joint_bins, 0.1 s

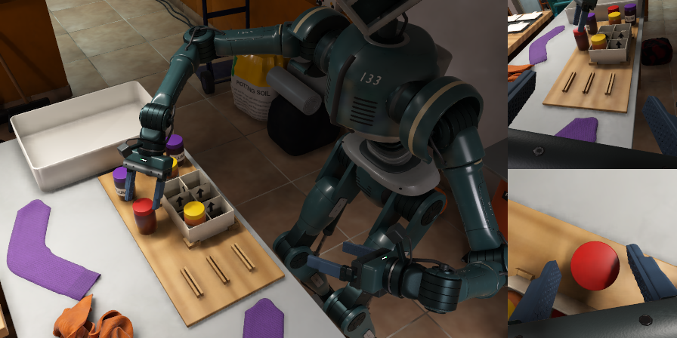R joints 83 41 -94 85 -101 53 13, 606 -165 113, 41 28 -87, 57 -82 1, 68. L joints 1 42 27 110 -67 89 -80, 392 295 236, 32 -90 -29, -90 -18 -41, 110. Torso joints 394. Base. Camera 852 754 993, -40 -64 -65, -85 53 0

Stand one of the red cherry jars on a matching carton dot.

125 127 127 126 126 125 128 158 128 128 128 128 128 128 128 255 128 128 128 128
